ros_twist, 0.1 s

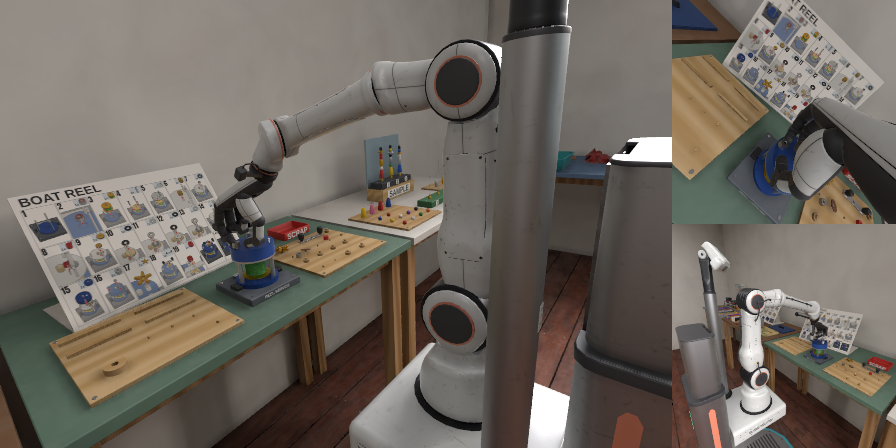R 594 80 118, 0 0 -100, 97 23 0, 14, tips 25 44 154, 24 96 158, 9 62 105, -14 57 94, -31 56 84. Base. Camera -161 533 426, 66 -69 -30, -74 -67 -8

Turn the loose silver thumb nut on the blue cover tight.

twist: {linear: {x: 0.089, y: -0.028, z: -0.001}, angular: {x: 0.00, y: 0.00, z: 0.00}}
gripper: {position: 0.010}
thumb: {thumb_x: 0.000, thumb_y: 0.000, thumb_z: 0.000}
index: {index_x: 0.000, index_y: 0.000, index_z: 0.000}
middle: {middle_x: 0.000, middle_y: 0.000, middle_z: 0.000}
ring: {ring_x: 0.000, ring_y: 0.000, ring_z: 0.000}
little: {little_x: 0.000, little_y: 0.000, little_z: 0.000}
cmd_vel: {linear: {x: 0.000, y: 0.000}, angular: {z: 0.00}}
